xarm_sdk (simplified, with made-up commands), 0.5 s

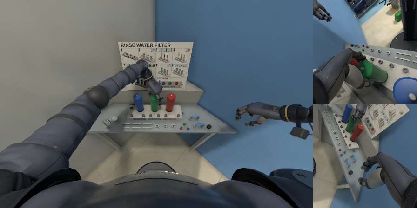R 343 -418 282, 0 0 -100, 79 61 0, 25, tips 15 27 125, 23 66 126, 7 67 126, -10 41 66, -21 39 60. L 565 9 177, 0 0 -100, 64 77 -1, 51, tips 16 -11 124, 24 -77 126, 6 -77 125, -10 -43 56, -22 -42 51. Base. Head 0 55. Camera 123 -2 737, 57 0 -82, 0 -100 0
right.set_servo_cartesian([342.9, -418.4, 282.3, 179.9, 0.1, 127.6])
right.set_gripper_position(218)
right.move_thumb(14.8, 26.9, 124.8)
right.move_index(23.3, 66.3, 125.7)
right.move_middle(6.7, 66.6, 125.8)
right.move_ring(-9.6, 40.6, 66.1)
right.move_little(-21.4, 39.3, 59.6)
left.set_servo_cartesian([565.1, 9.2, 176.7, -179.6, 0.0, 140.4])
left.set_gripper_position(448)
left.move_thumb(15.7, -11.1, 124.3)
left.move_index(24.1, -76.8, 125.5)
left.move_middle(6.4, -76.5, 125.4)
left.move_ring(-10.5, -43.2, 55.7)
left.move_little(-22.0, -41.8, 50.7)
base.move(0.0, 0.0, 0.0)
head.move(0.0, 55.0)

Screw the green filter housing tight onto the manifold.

right.set_servo_cartesian([342.5, -417.3, 282.9, 179.9, 0.1, 127.6])
right.move_thumb(14.9, 26.8, 124.8)
right.move_index(23.1, 66.9, 125.7)
right.move_middle(6.7, 67.1, 125.8)
right.move_ring(-9.6, 40.7, 65.8)
right.move_little(-21.2, 39.3, 59.7)
left.set_servo_cartesian([564.9, 9.4, 176.7, -179.9, -0.1, 140.4])
left.set_gripper_position(319)
left.move_thumb(14.1, -23.7, 122.8)
left.move_index(23.6, -70.4, 124.5)
left.move_middle(6.4, -70.7, 124.0)
left.move_ring(-10.7, -43.6, 55.5)
left.move_little(-21.4, -41.3, 51.6)
